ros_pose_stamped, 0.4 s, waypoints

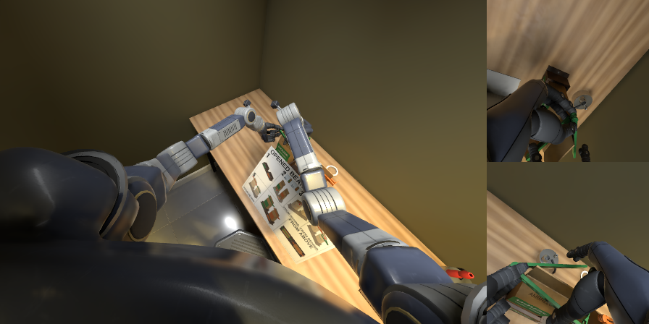R 624 -67 1014, 0 -1 -100, 77 -64 0, 96, tips 15 -12 123, 24 104 125, 7 106 125, -10 40 66, -22 39 60. L 654 11 1002, 49 -84 -21, 6 -20 98, 8, tips 14 -36 125, 23 -60 127, 4 -59 128, -10 -40 66, -22 -39 59. Base. Head 17 61. Camera 99 21 1620, 47 15 -87, 30 -95 0
right_pose: {position: {x: 0.6243, y: -0.0669, z: 1.0137}, orientation: {x: 0.904, y: 0.427, z: -0.004, w: 0.004}}
right_gripper: {position: 0.0960}
right_thumb: {thumb_x: 0.0148, thumb_y: -0.0124, thumb_z: 0.1228}
right_index: {index_x: 0.0240, index_y: 0.1042, index_z: 0.1248}
right_middle: {middle_x: 0.0067, middle_y: 0.1064, middle_z: 0.1249}
right_ring: {ring_x: -0.0101, ring_y: 0.0401, ring_z: 0.0660}
right_little: {little_x: -0.0216, little_y: 0.0394, little_z: 0.0597}
left_pose: {position: {x: 0.6544, y: 0.0108, z: 1.0020}, orientation: {x: 0.755, y: 0.184, z: 0.181, w: 0.603}}
left_gripper: {position: 0.0084}
left_thumb: {thumb_x: 0.0135, thumb_y: -0.0359, thumb_z: 0.1247}
left_index: {index_x: 0.0228, index_y: -0.0598, index_z: 0.1268}
left_middle: {middle_x: 0.0040, middle_y: -0.0588, middle_z: 0.1279}
left_ring: {ring_x: -0.0099, ring_y: -0.0404, ring_z: 0.0661}
left_little: {little_x: -0.0216, little_y: -0.0391, little_z: 0.0593}
base: {forward: 0.0000, left: 0.0000, turn_left: 0.000}
head: {pan: 0.305, tilt: 1.056}

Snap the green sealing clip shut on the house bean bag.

right_pose: {position: {x: 0.6139, y: -0.0714, z: 1.0017}, orientation: {x: 0.904, y: 0.428, z: -0.003, w: 0.004}}
right_thumb: {thumb_x: 0.0149, thumb_y: -0.0122, thumb_z: 0.1226}
right_index: {index_x: 0.0241, index_y: 0.1058, index_z: 0.1246}
right_middle: {middle_x: 0.0066, middle_y: 0.1066, middle_z: 0.1249}
right_ring: {ring_x: -0.0101, ring_y: 0.0400, ring_z: 0.0657}
right_little: {little_x: -0.0214, little_y: 0.0394, little_z: 0.0597}
left_pose: {position: {x: 0.6540, y: 0.0080, z: 1.0019}, orientation: {x: 0.749, y: 0.216, z: 0.200, w: 0.593}}
left_gripper: {position: 0.0000}
left_thumb: {thumb_x: 0.0132, thumb_y: -0.0437, thumb_z: 0.1229}
left_index: {index_x: 0.0225, index_y: -0.0572, index_z: 0.1261}
left_middle: {middle_x: 0.0044, middle_y: -0.0530, middle_z: 0.1257}
left_ring: {ring_x: -0.0099, ring_y: -0.0404, ring_z: 0.0662}
left_little: {little_x: -0.0214, little_y: -0.0391, little_z: 0.0593}
